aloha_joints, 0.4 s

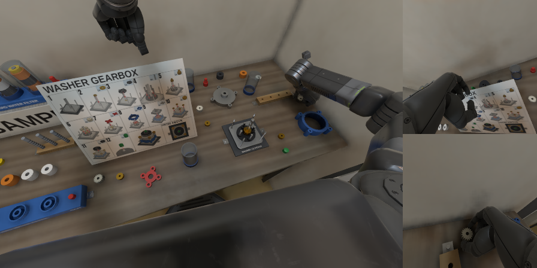R joints 62 62 -78 74 42 -89 147, 468 -595 20, 29 -18 -94, -52 -85 0, 22, tips 15 21 125, 15 72 126, 7 44 74, -10 40 66, -21 39 60. L joints 122 22 -95 103 83 -98 103, 458 57 343, 0 -1 -100, -91 -42 0, 6, tips 17 -32 106, 18 -62 108, 6 -44 75, -10 -40 66, -22 -39 59. Torso joints 313. Base. Head -12 59. Camera 71 -17 567, 48 -11 -87, -21 -98 0
[2.136, 0.377, -1.666, 1.804, 1.453, -1.717, 1.794, 0.06, 0.017, -0.032, 0.106, 0.018, -0.062, 0.108, 0.006, -0.044, 0.075, -0.010, -0.040, 0.066, -0.022, -0.039, 0.059, 1.086, 1.084, -1.364, 1.299, 0.732, -1.561, 2.561, 0.23, 0.015, 0.021, 0.125, 0.015, 0.072, 0.126, 0.007, 0.044, 0.074, -0.010, 0.040, 0.066, -0.021, 0.039, 0.060, 0.313, 0.000, 0.000, 0.000, -0.208, 1.027]

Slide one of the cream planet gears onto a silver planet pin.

[2.136, 0.377, -1.666, 1.804, 1.453, -1.717, 1.794, 0.06, 0.017, -0.032, 0.107, 0.018, -0.062, 0.108, 0.006, -0.043, 0.074, -0.010, -0.040, 0.066, -0.021, -0.039, 0.059, 1.082, 1.086, -1.362, 1.299, 0.733, -1.554, 2.565, 0.13, 0.015, 0.028, 0.125, 0.015, 0.066, 0.126, 0.007, 0.044, 0.074, -0.010, 0.040, 0.066, -0.021, 0.039, 0.060, 0.313, 0.000, 0.000, 0.000, -0.208, 1.027]
